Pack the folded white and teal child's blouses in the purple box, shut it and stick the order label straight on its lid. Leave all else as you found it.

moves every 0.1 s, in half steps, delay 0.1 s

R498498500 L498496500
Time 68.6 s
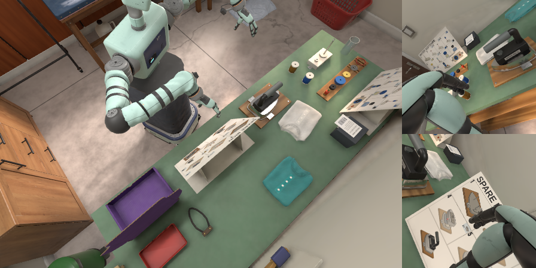C569 R501707358500600500588500453081t513490603i518589604m503590605e419660325 L547694462500600500412500547081t513510603i518411604m503410605e514672544

R497498503502500500500
R496500511508502500500
R497506523518504500500
R497510540531506499500e504508499
R494512559544510502500e504506499
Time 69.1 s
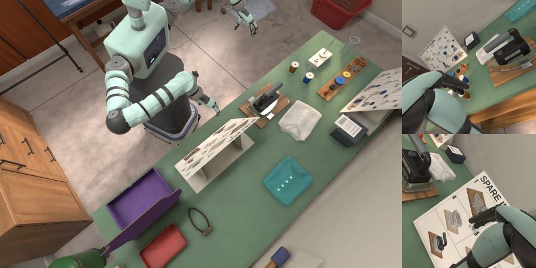C569 R500708362500599510587505451081t513490603i518589604m503590605e419662324 L548694462500600500412500547081t513510603i518411604m503410605e514672544

R491510574558514503500e507518496 L496498501
R490506587571520506500e502526493
R486496598583526513500e503522495
R486480604595534518500e503528495
R488462606605542528500e502534493
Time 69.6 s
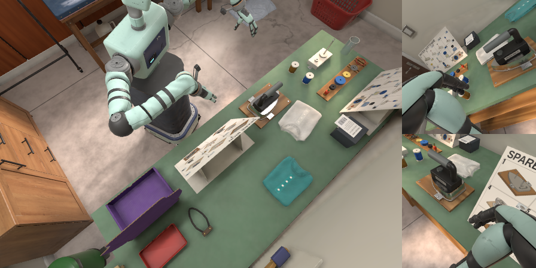C569 R498709387501574568575544451081t513490603i518589604m503590605e420666324 L548694462500600500412500547081t513510603i518411604m503410605e514672544

R491444599614546539500e502538493
R499426582621552549500e501538494
R508416558626556562500e499536496
R518414533629556576500e497540495
R528420506632554586500e497548495
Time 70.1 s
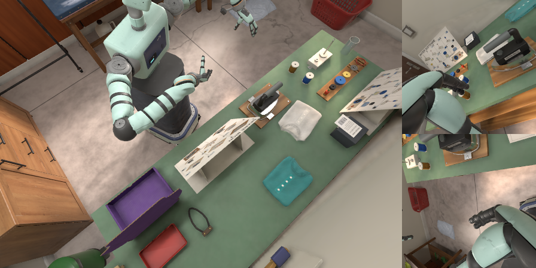C569 R500688409534482592524597510081t513490603i518589604m503590605e420674322 L548694462500600500412500547081t513510603i518411604m503410605e514672544

R536434479633554594500
R541456457632550598500
R542482443633546600500
R538510437629542601500
R530534437625540600500
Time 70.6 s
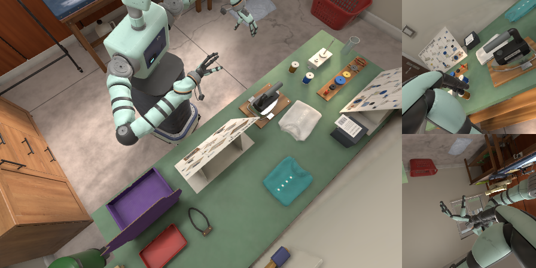C569 R513677398595475517488520597081t513490603i518589604m503590605e418685321 L547695462500600500412500547081t513510603i518411604m503410605e514672544

R519550442619538595500
R507562451610536589500
R495570462600534581500
R487570472589532573500
R481564482577530566500
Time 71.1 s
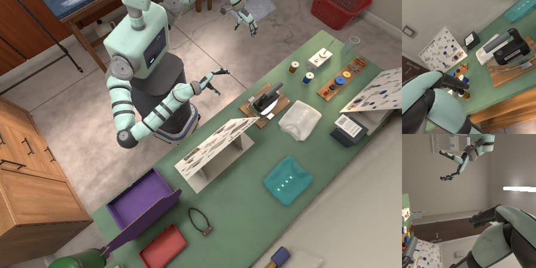C569 R516696384583555500543435563081t513490603i518589604m503590605e415695321 L547695462500600500412500547081t513510603i518411604m503410605e514672544

R477556489563526559500e492522502
R476546495551522550500e494520501
R477534499540518538500e497514503
R482524500527512526500e496508501
R488514501516508517500e498504500
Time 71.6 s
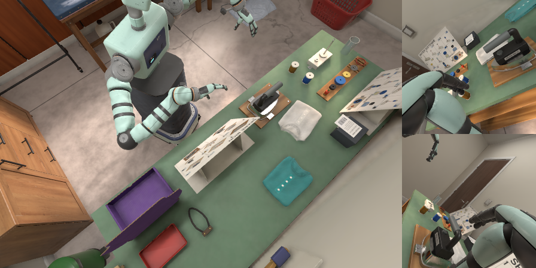C569 R510711382552583522581444516081t513490603i518589604m503590605e412701322 L547694462500600500412500547081t513510603i518411604m503410605e514672544

Re502502501
R498498500
R498498500500500500500
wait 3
R496496501
R496494501
R496494501
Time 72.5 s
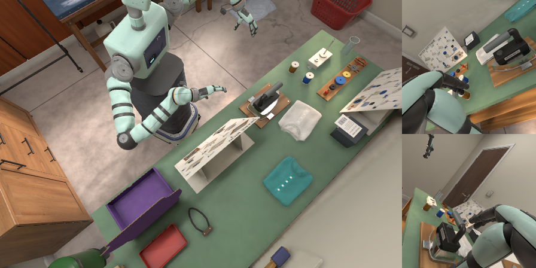C569 R509712383548584525585448512081t513490603i518589604m503590605e412701322 L547695462500600500412500547081t513510603i518411604m503410605e514672544

hold
hold
R498484500
R498468500
R498456500
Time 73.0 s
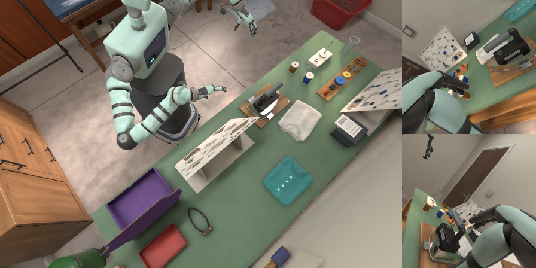C569 R508711383548584525585448512081t513490603i518589604m503590605e412700321 L547695462500600500412500547081t513510603i518411604m503410605e514672544

R496448501
R496454501
R498466500
R498482499
hold
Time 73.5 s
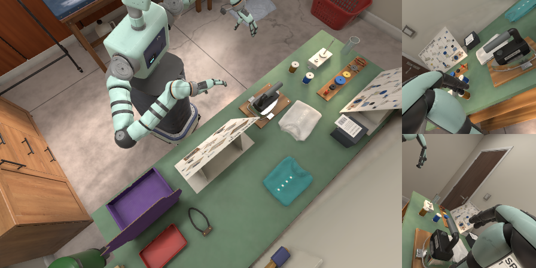C569 R508700383548584525585448512081t513490603i518589604m503590605e414692320 L547694462500600500412500547081t513510603i518411604m503410605e514672544

hold
hold
B501502497
B503507489
B507513478
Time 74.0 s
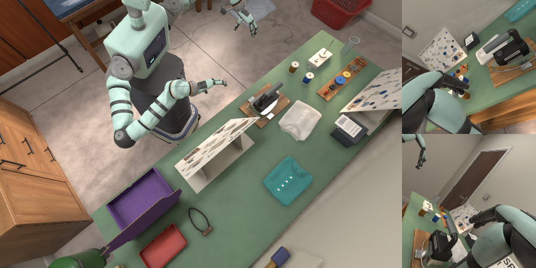C569 R508699382548584525585448511081t513490603i518589604m503590605e413692321 L548694461500600500412500548081t513510603i518411604m503410605e515672544

B511520466
R505498505 B515527456
B519532446
B522537438
B524541432
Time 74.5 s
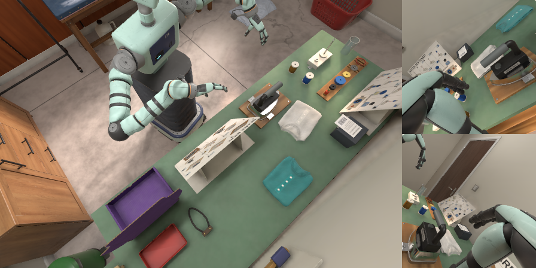C569 R509699375552584517585448497081t513490603i518589604m503590605e406692329 L561694447500600500421500561081t513510603i518411604m503410605e538673535

B525543427
B527544424
B527545424
B526544425
B525543428
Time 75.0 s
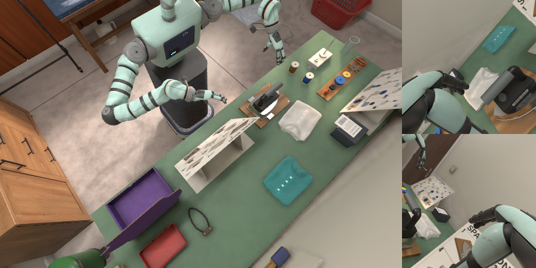C569 R508699363554584502581448473081t513490603i518589604m503590605e396692347 L578695418500600500441500581081t513510603i518411604m503410605e580673509

B524540433
B521536439
B518531448
B515525458
B511519468
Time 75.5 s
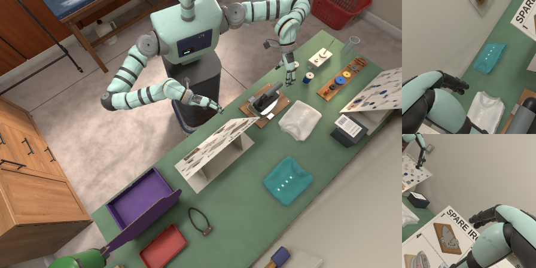C569 R505699354553584489573448455081t513490603i518589604m503590605e391692365 L585695391500600500462500592081t513510603i518411604m503410605e609672477

B506513479
B503505491
hold
hold
hold
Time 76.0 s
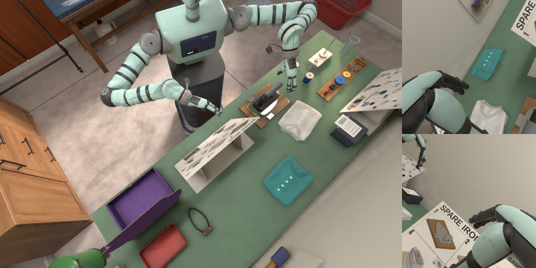C569 R503699352553584486570448452081t513490603i518589604m503590605e391692370 L585694385500600500467500594081t513510603i518411604m503410605e616672467

hold
hold
hold
hold
hold
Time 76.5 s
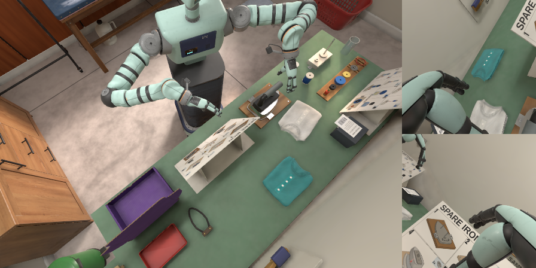C569 R503699352553584486570448452081t513490603i518589604m503590605e391692370 L586695384500600500467500594081t513510603i518411604m503410605e616672467

L513508503500508498500
L534520504501516496500
L551532508501524496500
L564542511501532496500
L571546512501534494500
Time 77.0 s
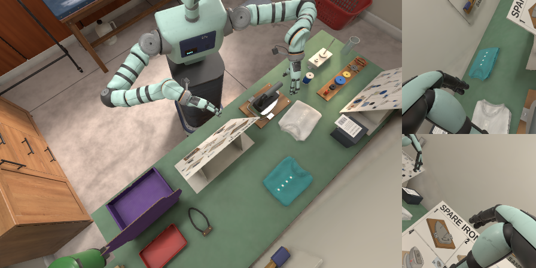C569 R503699352553584486570448452081t513490603i518589604m503590605e391692370 L594701385502600501481500598081t513510603i518411604m503410605e616674473

L570546510501534494500
L570546510501534494500
L570546510500536492500
L570546510500536492500
L570546510500534492500e504552493
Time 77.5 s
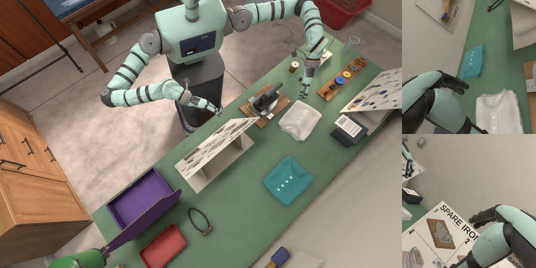C569 R503699352553584486570448452081t513490603i518589604m503590605e391692370 L614714388508600499514499599081t513510603i518411604m503410605e616677483

L568546510502534491500
L568548510502536491500
L568546510502536491500
L568544510501534494500
L568544508502534491500
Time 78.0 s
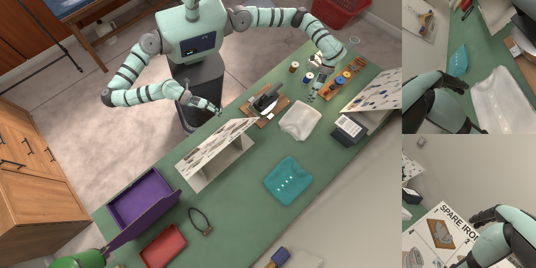C569 R503699352553584486570448452081t513490603i518589604m503590605e391692370 L634728390513599497546497589081t513510603i518411604m503410605e616691480

L563542507502532491500
L549532507501526494500
L532520505501518494500
L515508503
L502498501501502498500
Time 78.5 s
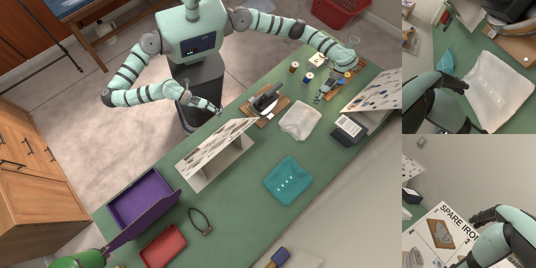C569 R503699352553584486570448452081t513490603i518589604m503590605e391692370 L649738392516599493565495576081t513510603i518411604m503410605e615699468

hold
hold
hold
hold
L497494503
L495492503
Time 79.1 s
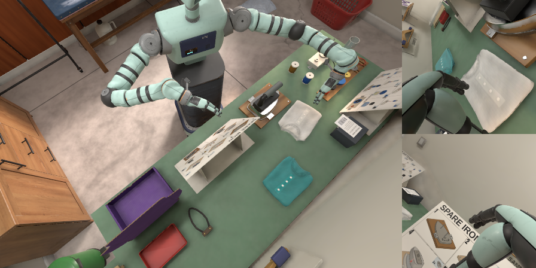C569 R503699352553584486570448452081t513490603i518589604m503590605e391692370 L649738392516598494565494575081t513510603i518411604m503410605e615699467

hold
hold
hold
L493514496496502501500
L487534489491502504500
L483554481485502508500
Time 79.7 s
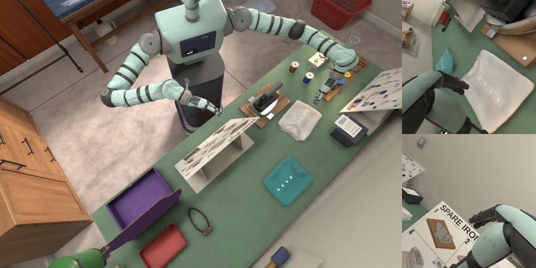C569 R503699352553584486570448452081t513490603i518589604m503590605e391692370 L648739391516598493566495575081t513510603i518411604m503410605e615700468

L480568478482504510500
L480572476482504510500
L480568478483502508500
L484556485487500505500
L490544492493500504500
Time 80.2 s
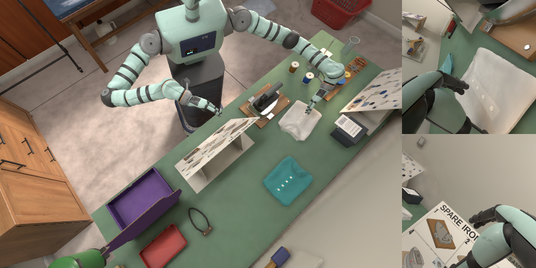C569 R503699352553584486570448452081t513490603i518589604m503590605e391692370 L643758384507597478568512573081t513510603i518411604m503410605e611713464

L493534498
L496526499
L496512501
hold
L498510499
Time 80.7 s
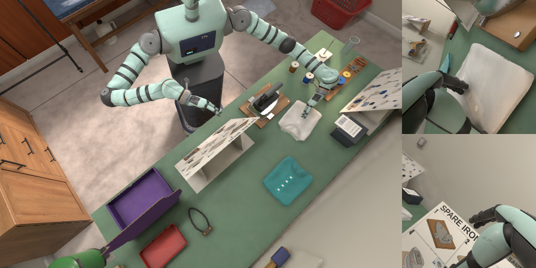C569 R502699352553584486570448452081t513490603i518589604m503590605e391692370 L642765383505596473567517572081t512511603i517410604m502410605e608718461

Lm502501501
Li501504502m501504501
Li501509502m501510501
Li501512501m501513500
Lt501496502i501506502m501502501
Lt501491503m501501501
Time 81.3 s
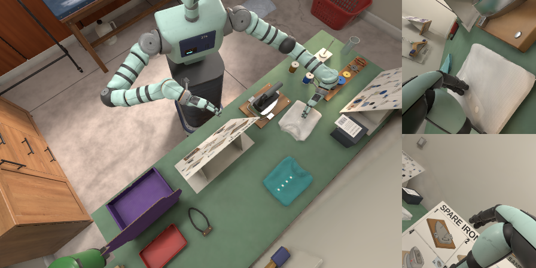C569 R502699352553584486570448452081t513490603i518589604m503590605e391692370 L642765383504596473567517572081t512513602i517412604m503413604e608718461

Lt501487504i500508503m501502501
Lt501491503i501506502m501502501
L498506500
L498502500
hold
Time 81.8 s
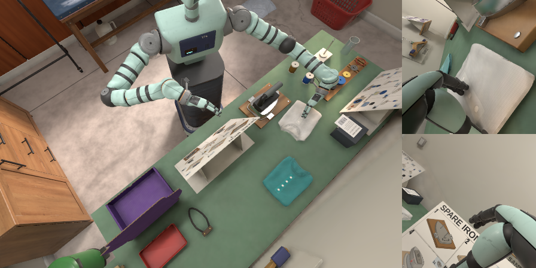C569 R502699352553584486570448452081t513490603i518589604m503590605e391692369 L642765383504596473567517572081t512511603i517412605m503412605e608718461

L498502500
L496498499510500491500
L495492497519500483500
L495490497522500478500
L493490496523500476500
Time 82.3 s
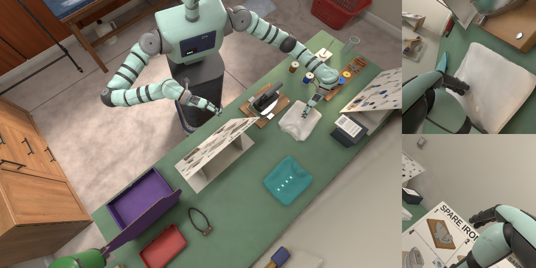C569 R503699352553584486570448452081t513490603i518589604m503590605e391692370 L642764383510597479568509573081t512511603i517413605m503412605e609716462

L493490496527500475500
L492490494529500475500
L492492492530500472500t500492502i500506501m500502500
L490492492532500472500
L490496492534500469500
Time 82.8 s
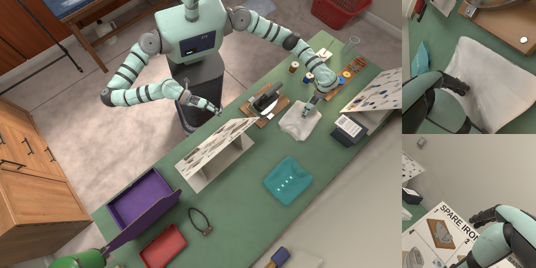C569 R502699352553584486570448452081t513490603i518589604m503590605e391692370 L641760382531595501566477571081t512508604i517414605m503415605e611710459

L491498490534500469500t501490502i501508501m500503500
L492502492536500469500
L492504492535500467500t501489502i501508501m500504500
L494504493533500467500
L494502493532498470500
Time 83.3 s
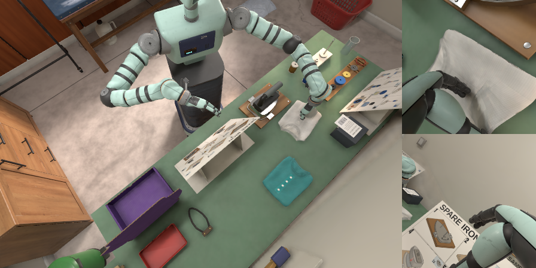C569 R502699352553584486570448452081t513490603i518589604m503590605e391692370 L638757379555579528555440558072t511505605i516423606m503418605e609706448

L492500494530498470500
L490500494528500473500t501489501i501501500m500501500
L493500498519500483500
L498502500
L501504504501500498500
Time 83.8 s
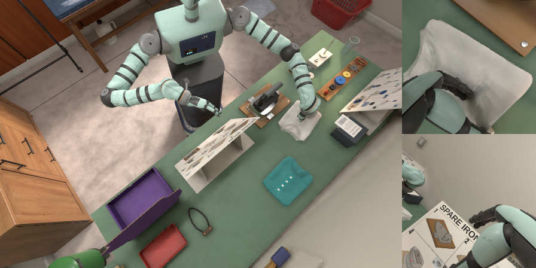C569 R502699352553584486570448452081t513490603i518589604m503590605e391692370 L637756377571555544539418541062t511500605i518427606m503424605e604705436

Lt501491500i500502499m500499500
hold
L501502504500500500500
L498494500490500511500t502493501i500499500
L495484497478498522500t502495500i500497500m500498500
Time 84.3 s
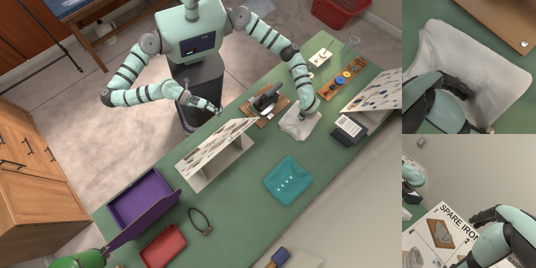C569 R502699352553584486570448452081t513490603i518589604m503590605e391692370 L637756377571555544539417541060t511500605i518429606m503425605e604705436

L493478496468498530500t501499500i500493500m500498500
L488478495459500536500t501499500
L488474495454500542500
L490470494451500547500t502498500
L493470496448500549500
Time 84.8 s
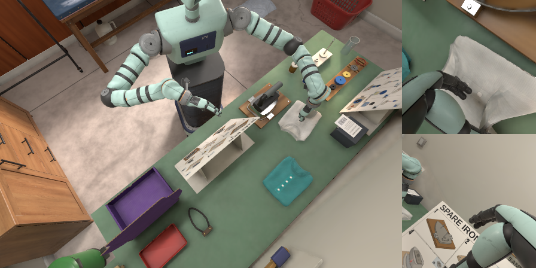C569 R503699352553584486570448452081t513490603i518589604m503590605e391692370 L634752374550583522559448562065t512500604i518422606m503423605e609704447

L495470497445500552500t502498500
L498470500445500554500
L500474502448498549500
L500484502466498531500t499500500
hold
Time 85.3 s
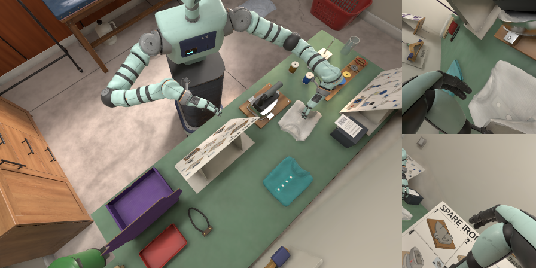C569 R503699352553584486570448452081t513490603i518589604m503590605e391692370 L631745371506597476568514572063t513498604i518422606m503423605e611711460

hold
hold
L499496502
L499498504t500496500i500502500m500503500
L501508506t500494500i500504500m500505500
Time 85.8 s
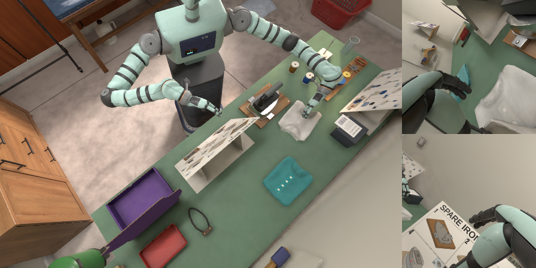C569 R503699352553584486570448452081t513490603i518589604m503590605e391692370 L631745371502596471567521571063t512499604i518422606m503423605e611713461

L504518509i500504500m500505500
L504524509t500495500i500504500m500505500
L504526509t500495500i500504500m500505500
L504524507t500495500i500504500m500505500
L504520507t500495500i500504500m500505500
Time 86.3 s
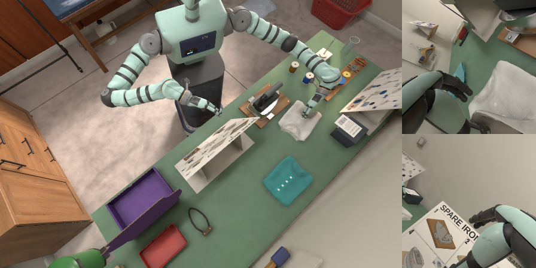C569 R503699352553584486570448452081t513490603i518589604m503590605e391692370 L633750373502596471567521571050t513491604i518428606m503430605e610715461

L501514506t500496500i500505500m500505500
L501510506t500496500i500505500m500505500
L501504506t500496500i500505500m500505500
L501500506t500496500i500505500m500505500
L501496506t500496500i500506500m500505500
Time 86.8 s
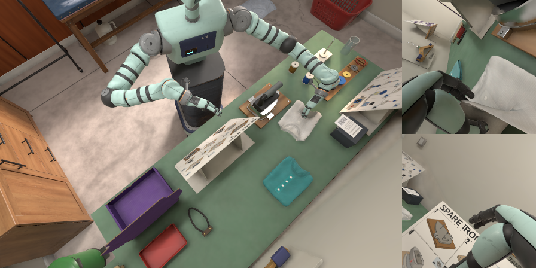C569 R503699352553584486570448452081t513490603i518589604m503590605e391692370 L634755374502596471567521571036t513485604i518435606m503438605e609717461

L501496504t500496500i500506500m500505500
L501496504t500496500i500506500m500505500
Lt500496500i500506500m500505500
Lt500496500i500506500m500505500
Lt500496500i500506500m500505500
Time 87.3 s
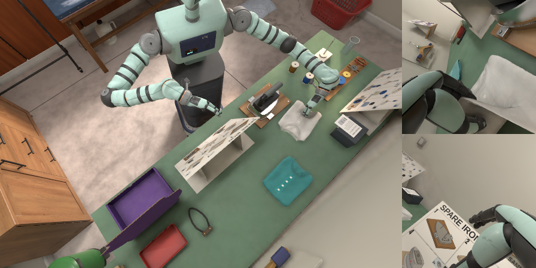C569 R503699352553584486570448452081t513490603i518589604m503590605e391692370 L635755375502596471567521571022t513480604i518444606m503445605e609717461

Lt500496500i500506500m500505500
Lt500501500i500506500m501500500
Lt500501500i500507500m500499500
Lt501487497i499508497m500504498
Lt502474491i499513493m500509496
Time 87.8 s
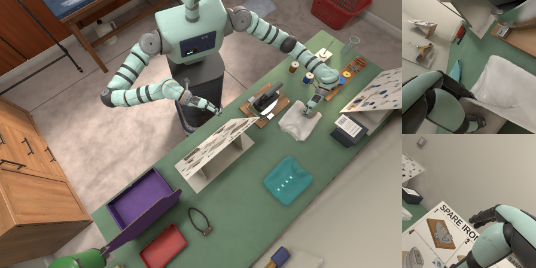C569 R503699352553584486570448452081t513490603i518589604m503590605e391692370 L635755375502596471567521571017t513479605i518451606m504448605e609717461

Lt504465484i499518489m501511495
L498492500t504468485i499519490
R497496503 L496476501t504469486m500510496
R493494506500500502500 L496456501
R492492508 L496440501
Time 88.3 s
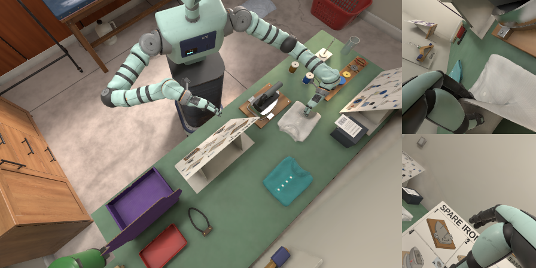C569 R503699352553584486570448452081t513490603i518589604m503590605e391692370 L635753375502596471567520571011t513475604i517452605m504451605e609716462

R492490510501500504500 L499430502502500500500
R490490511 L496426501
R489490513501500504500 L493420498501500498500e512458497
R487488513501500506500 L492414494e511454493
R487486513499500506500 L490408492
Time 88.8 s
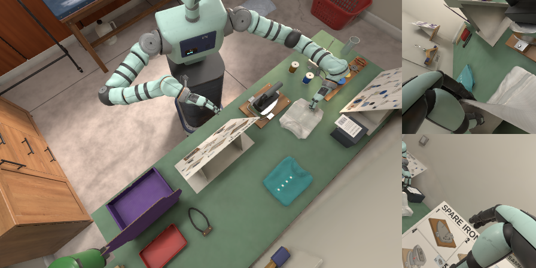C569 R501697354550586487572451451081t513490603i518589604m503590605e389688370 L634735375503596472567519572011t513475604i517452605m503451605e613707463

R485484516500500508500 L487404491
R484484518502500508500 L483400490
R481484517502502508500 L477398489
R479482517502502508500 L469400489
R479482517502500510500 L455404492496500501500
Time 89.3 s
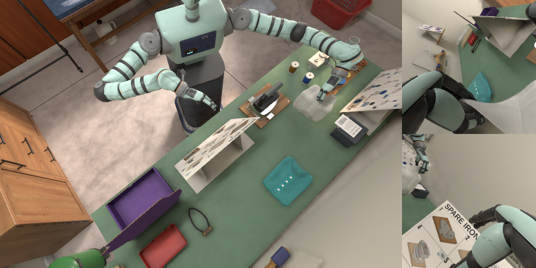C569 R497694358543589487575457450081t513490603i518589604m503590605e387681371 L631709371503596472567518572011t513475604i517452605m503451605e615694459

R477482516502500510500 L445408495494500501500
R477484516502500510500 L437410496493498504500
R477484514502500510500 L434412497491498506500
R476484512502500510500 L432414498491500506500
R476486512502502510500 L431414496491500504500
